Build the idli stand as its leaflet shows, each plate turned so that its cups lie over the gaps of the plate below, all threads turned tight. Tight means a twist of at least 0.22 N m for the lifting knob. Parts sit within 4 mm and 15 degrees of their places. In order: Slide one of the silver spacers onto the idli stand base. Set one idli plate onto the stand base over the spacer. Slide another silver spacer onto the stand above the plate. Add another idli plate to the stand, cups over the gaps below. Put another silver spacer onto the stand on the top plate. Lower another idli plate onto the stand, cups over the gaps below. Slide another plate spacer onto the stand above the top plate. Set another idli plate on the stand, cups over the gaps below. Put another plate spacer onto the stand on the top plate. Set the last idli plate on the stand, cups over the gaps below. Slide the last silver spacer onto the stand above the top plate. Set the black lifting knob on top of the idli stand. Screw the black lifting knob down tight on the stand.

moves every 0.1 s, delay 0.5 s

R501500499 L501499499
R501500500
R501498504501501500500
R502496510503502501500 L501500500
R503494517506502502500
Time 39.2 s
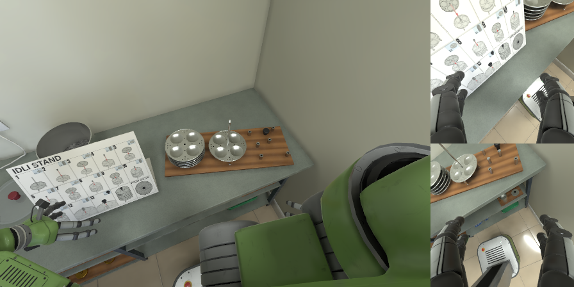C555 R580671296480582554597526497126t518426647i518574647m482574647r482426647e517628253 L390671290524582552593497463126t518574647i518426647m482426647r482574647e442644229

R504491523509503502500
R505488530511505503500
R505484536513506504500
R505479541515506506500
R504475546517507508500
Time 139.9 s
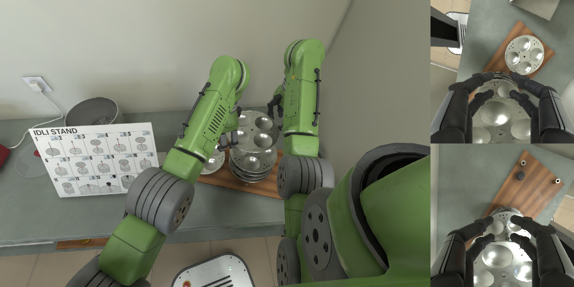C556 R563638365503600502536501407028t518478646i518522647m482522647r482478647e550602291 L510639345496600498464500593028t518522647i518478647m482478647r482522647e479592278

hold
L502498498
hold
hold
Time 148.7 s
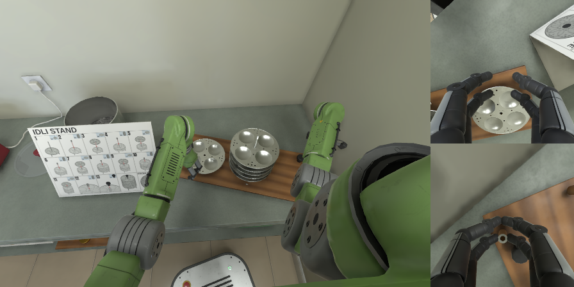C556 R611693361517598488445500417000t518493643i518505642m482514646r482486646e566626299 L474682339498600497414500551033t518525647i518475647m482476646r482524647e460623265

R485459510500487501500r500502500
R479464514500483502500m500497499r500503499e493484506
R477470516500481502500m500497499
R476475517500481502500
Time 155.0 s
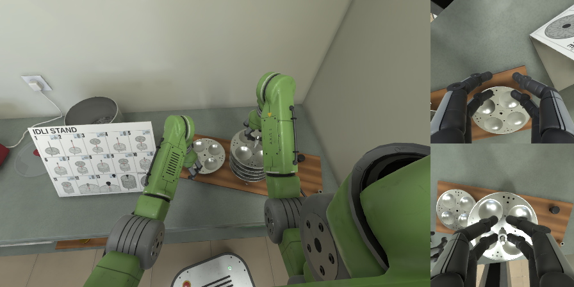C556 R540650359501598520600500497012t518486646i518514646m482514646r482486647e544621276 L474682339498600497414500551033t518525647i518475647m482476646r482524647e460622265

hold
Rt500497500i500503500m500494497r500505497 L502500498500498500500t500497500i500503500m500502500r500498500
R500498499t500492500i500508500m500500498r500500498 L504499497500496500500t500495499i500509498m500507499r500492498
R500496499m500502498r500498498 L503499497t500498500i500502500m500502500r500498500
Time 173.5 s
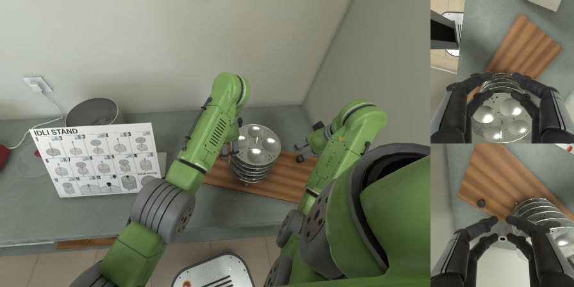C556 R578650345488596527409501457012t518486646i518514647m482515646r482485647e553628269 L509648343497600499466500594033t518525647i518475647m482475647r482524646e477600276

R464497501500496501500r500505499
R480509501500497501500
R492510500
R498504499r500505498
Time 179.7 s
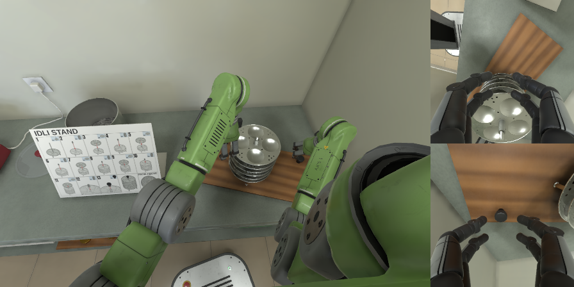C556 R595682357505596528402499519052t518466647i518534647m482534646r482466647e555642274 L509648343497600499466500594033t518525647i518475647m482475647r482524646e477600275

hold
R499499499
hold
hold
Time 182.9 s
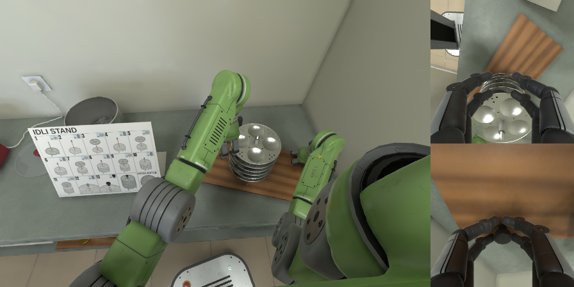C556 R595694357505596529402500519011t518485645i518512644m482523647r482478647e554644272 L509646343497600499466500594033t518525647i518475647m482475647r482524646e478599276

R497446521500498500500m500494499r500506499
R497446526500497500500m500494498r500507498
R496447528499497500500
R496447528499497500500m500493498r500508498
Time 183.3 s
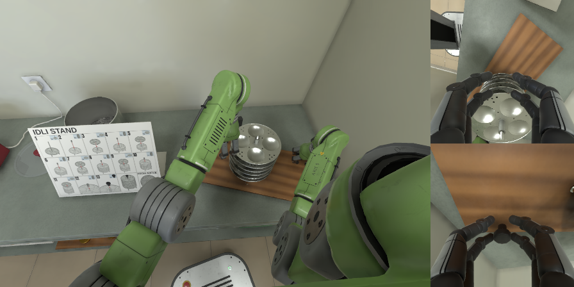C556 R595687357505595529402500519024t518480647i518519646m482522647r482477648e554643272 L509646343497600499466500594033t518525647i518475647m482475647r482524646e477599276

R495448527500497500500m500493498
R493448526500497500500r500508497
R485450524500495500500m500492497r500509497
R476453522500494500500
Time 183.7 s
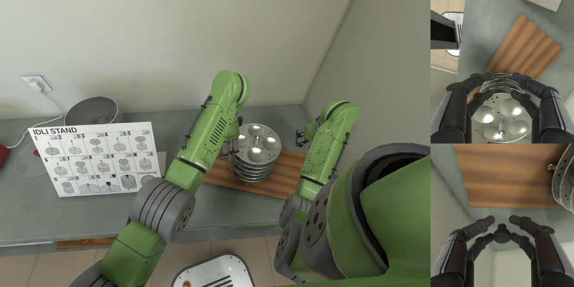C556 R594666367505595530401500516024t518480647i518520646m482522648r482477648e558637283 L509646343497600499466500594033t518525647i518475647m482475647r482524646e478599276

R462463515501492500500m500491497r500509497
R452472508501491500500
R445484500500490500500r500510497
R442492495500490500500m500490497
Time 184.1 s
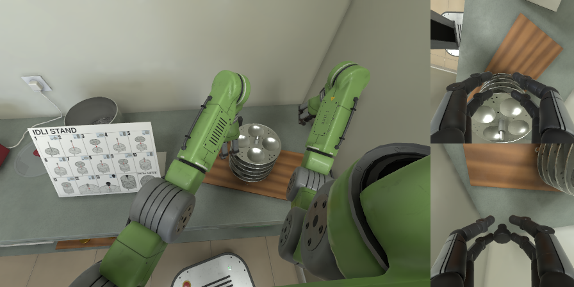C556 R590642379503596529401500510024t518480647i518520646m482522647r482478647e563623300 L509646343497600499466500594033t518525647i518475647m482475647r482524646e477599275

R442498491500490501500
R443499488500490501500r500511497
R446499481500490501500m500489497
R451500471500490500500m500489496
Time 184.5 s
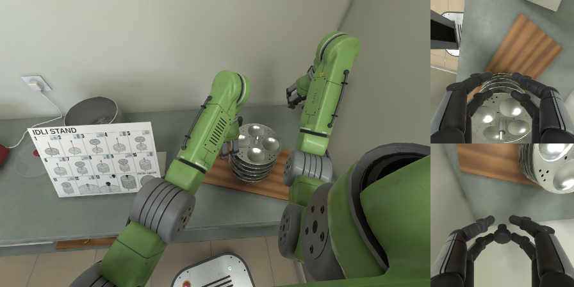C556 R575631384500595530400500500024t518480647i518520646m482522647r482478647e559616304 L509646343497600499466500594033t518525647i518475647m482475647r482524646e477599275

R466499458500491500500r500512496
R483499448499491500500m500488496
R496501444499493501500
R503504447499494501500
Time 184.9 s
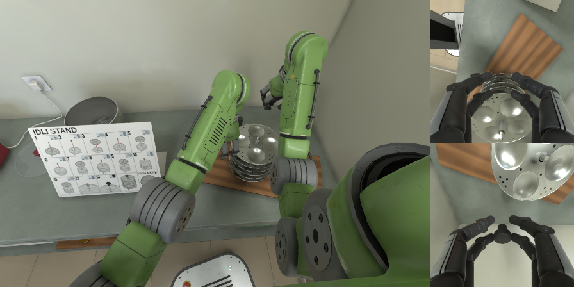C556 R549630379496595530401500484024t518480647i518520646m482522647r482478647e548617299 L509646343497600499466500594033t518525647i518475647m482475647r482524646e478599275

R505512462m500487496r500513496
R503517480499498500500
R501514493
R500506498m500486496
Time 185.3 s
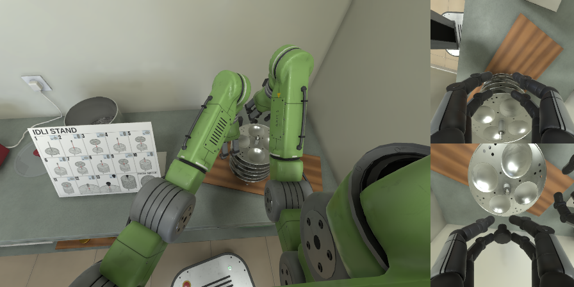C556 R540630363493595529404501473024t518480647i518520646m482522647r482478647e545618287 L509646343497600499466500594033t518525647i518475647m482475647r482524646e478599275

Rr500514496
hold
Re499483491
Rm500485495r500515495
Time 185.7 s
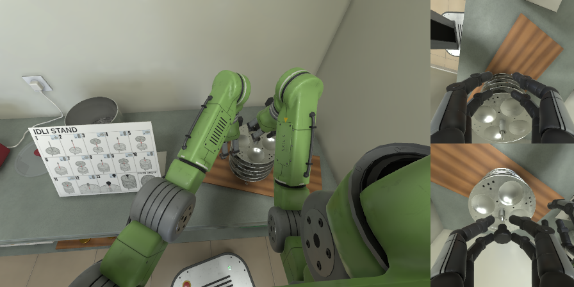C556 R541635351491595529405500469024t518480647i518520646m482522647r482478647e545622272 L509646344497600499466500594033t518525647i518475647m482475647r482524646e478599277

hold
hold
R499503500m500484495
R499505500r500516495
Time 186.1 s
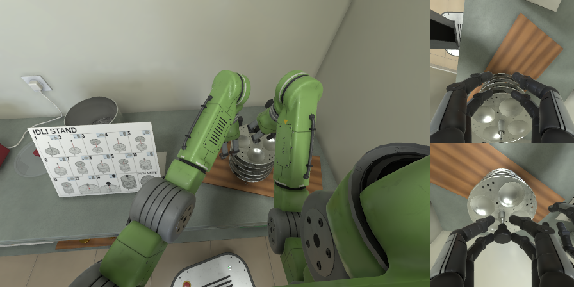C556 R541636350491595528405500469024t518480647i518520646m482522647r482478647e545623271 L509646343497600499466500594033t518525647i518475647m482475647r482524646e478599276

R499505499
R499504499m500484495e500501499
R499503499m500483495e500499498
R499503499r500517494e500500498
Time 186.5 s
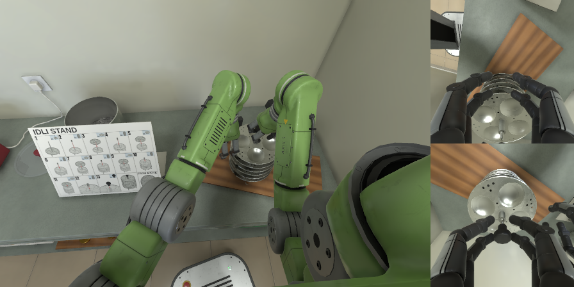C556 R541636350491595528405500469024t518480647i518520646m482522647r482478647e545623271 L509646343497600499466500594033t518525647i518475647m482475647r482524646e478599276

R499503498e500501500
Rm500483494e500500500
hold
Rm500482494r500518494
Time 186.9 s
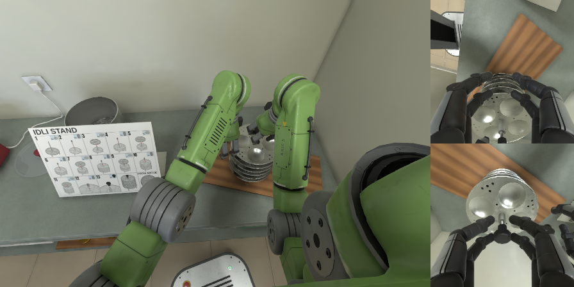C556 R541639351491595528405500469024t518480647i518520646m482522647r482478647e545625271 L509647343497600499466500594033t518525647i518475647m482475647r482524646e478600276

hold
hold
R499501499m500482493
R499503499r500519493
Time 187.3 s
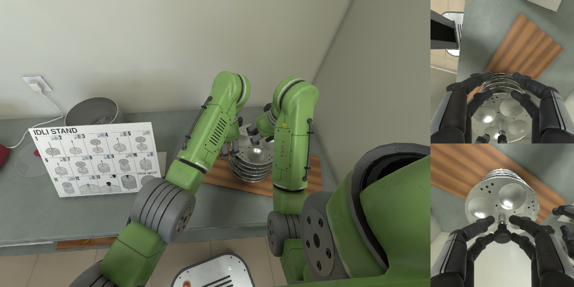C556 R541640350491595528405500469024t518480647i518520646m482521647r482478647e545625270 L509647343497600499466500594033t518525647i518475647m482475647r482524646e478600276

R499505499m500481493
R500504499
Rr500520493
R499502499m500481493
hold
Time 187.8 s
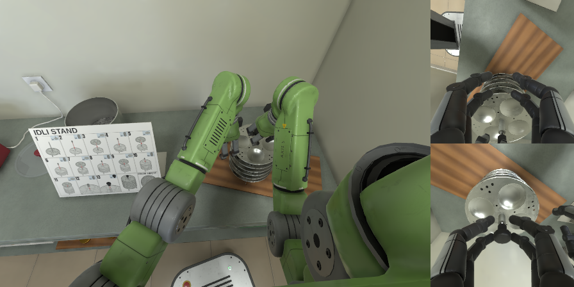C556 R541640351491595528405500469024t518480647i518520646m482521647r482478647e545625270 L509647343497600499466500594033t518525647i518475647m482475647r482524646e478600276

Re499494498
Rr500521493
Rr500521492
R499501499t500497500i500503500m500483493r500518493 Lt500503500i500497500m500497500r500503500
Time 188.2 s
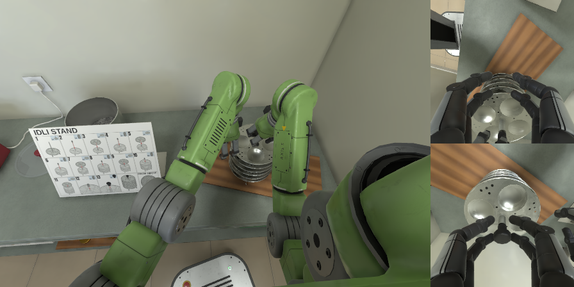C556 R541642351491595529405500469024t518480647i518520646m482521647r482478647e545626270 L509647343497600499466500594033t518525647i518475647m482475647r482524646e478600276

Rt500492500i500509500m500490495r500512494e499495499 Lt500505500i500495500m500495500r500506500
R499500499t500491500i500510500m500493495r500509495 Lm500495500
R499498499m500494496r500508495 Li500497500
R499495498m500496497r500507496 L500499498500499500500t500501500
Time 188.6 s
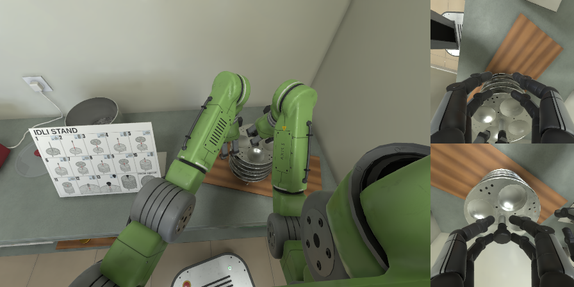C556 R541642351491595529405500469024t518480647i518520646m482521647r482478647e545626269 L509647343497600499466500594033t518525647i518475647m482475647r482524646e478600276

R500487496m500497498r500505497 L503496497500496500500
R503479494m500498499r500503499 L507493495500491500500
R514475496m500501500r500501500 L512490492501486500500
R528476502m500508503r500492503 L516488491501482500500
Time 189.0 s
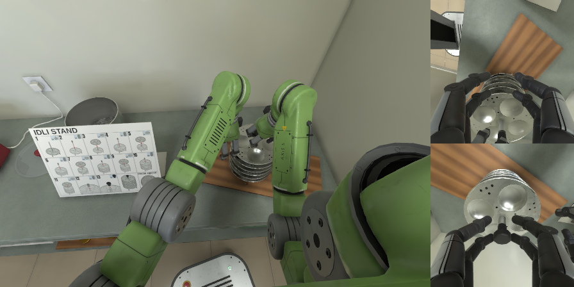C556 R541642350491595528405500469040t518472647i518528646m482522645r482478645e545625269 L509647343497600499466500594042t518529647i518471647m482471647r482529646e478600276

R540484509m500509503r500490503 L518486491501481500500
R547494514m500507502 L518487492501480499500
R551500517m500504501r500495501 L517488493501480499500
R551500517 L516488494500480500500
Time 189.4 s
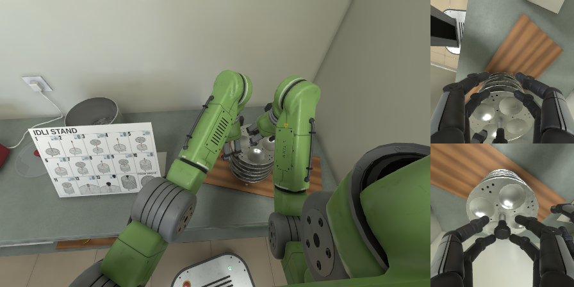C556 R542636349491595528405500469044t518470647i518530646m482520643r482481643e546620269 L511645342497600499458500591043t518530647i518470647m482470647r482530646e479599275

R549499516 L516488496500480500500
R545498514 L515490497500480499500
R536498511 L514491499501481499500
R525499507 L513492501501481500500
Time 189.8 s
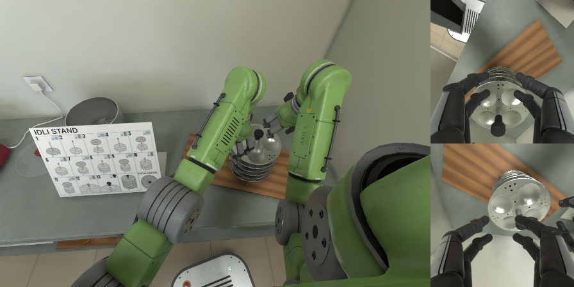C556 R559631354490595528405499469044t518470647i518530646m482528646r482472646e551615276 L519640340498600500435499576043t518530647i518470647m482470647r482530646e483598276

R513499503 L512493503501480500500
L511493505500480499500
L510494507500480499500
L510495508501480499500
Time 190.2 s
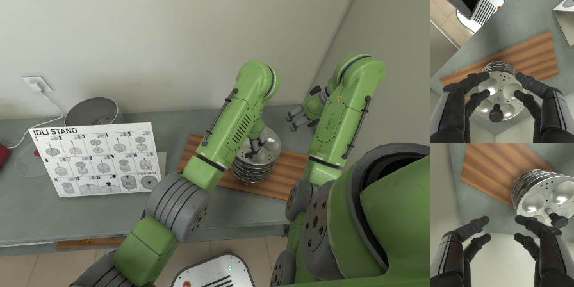C556 R578631361490596528405499469044t518470647i518530646m482530646r482470646e558612284 L525636338498600499416499554043t518530647i518470647m482470647r482530646e487596277

Re499493499 L510497510501480499500e507485509
L510498512501481499500
L509498515501481499500
L508498516501480499500
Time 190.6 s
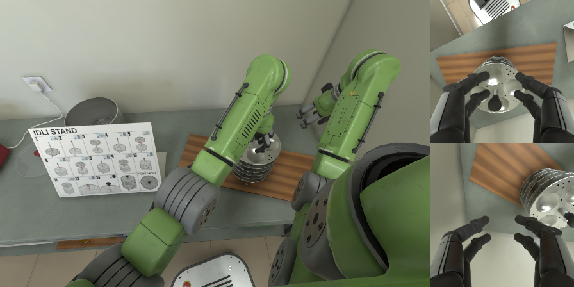C556 R583631363490595528405500469044t518470647i518530646m482530646r482470646e560612286 L531634341498600499404499528043t518530647i518470647m482470647r482530646e490594281

L507498516501480499500
L506499514501482499500
L505499511501486499500
L503499507501490499500
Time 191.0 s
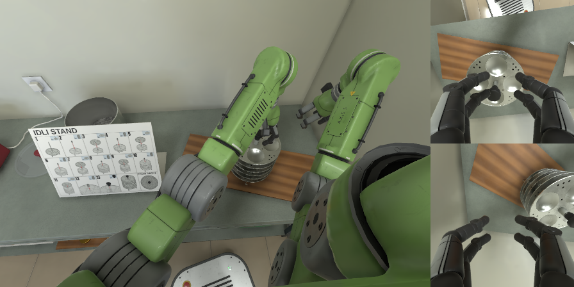C556 R583631363491595528405500469044t518470647i518530646m482530646r482470646e559611285 L535633346499600499400499500043t518530647i518470647m482470647r482530646e494589285

L501499503501494499500
hold
hold
L499499498
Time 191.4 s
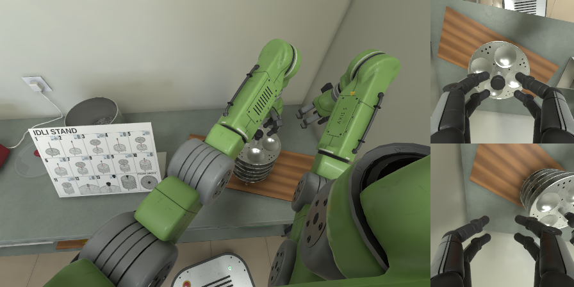C556 R583632363491595528405500469044t518470647i518530646m482530646r482470646e559611285 L538633353499600499404499474043t518530647i518470647m482470647r482530646e496583290

hold
hold
hold
hold
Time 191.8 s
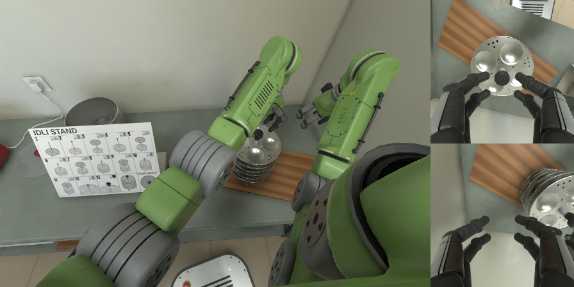C556 R583631363491595528405500469044t518470647i518530646m482530646r482470646e559611285 L539633355500600500406500467043t518530647i518470647m482470647r482530646e497582291

hold
L498499497
R499499498
L498499497
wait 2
L499503498500483500500t500497500i500503500m500503500r500497500
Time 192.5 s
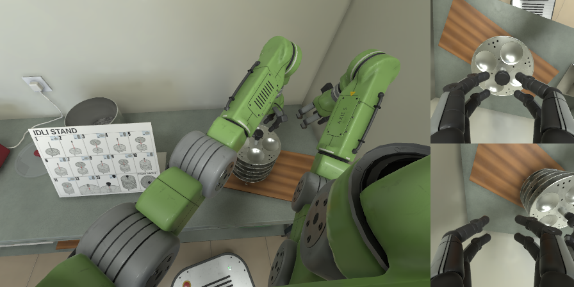C556 R583631363491595528405500469044t518470647i518530646m482530646r482470646e559611285 L539633355500600500406500467043t518530647i518470647m482470647r482530646e497582291

L499508498500466500500t500495500i500505500m500505500r500495500
L499511498500457500500t500495500i500505500m500505500
L499511498500457500500t500495500i500505500m500505500r500495500
L499511498500457500500t500499500i500502500m500502500r500499500
L498511498501460500500t500492498i500512497m500512497r500488497
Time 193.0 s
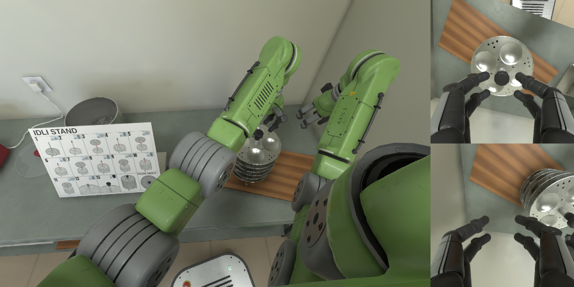C556 R583631362491595528405500469044t518470647i518530646m482530646r482470646e559611285 L539633354500600500406500467043t518530647i518470647m482470647r482530646e496583291

L498507498501474500500t500499500i500502500m500502500r500498500
L499503497500489500500t500494499i500508498m500508498r500492498
L499499498500498500500t500502501i500496501m500496501r500503501
Lr500503501
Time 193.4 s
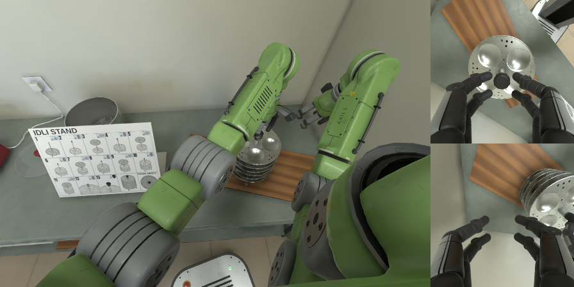C556 R583631362491595528405500469044t518470647i518530646m482530646r482470646e559611285 L539637354500600500436500423033t518524647i518475647m482475647r482525646e497586291

hold
hold
Lt500495500i500504500m500504500r500496500
L499499497t500495500
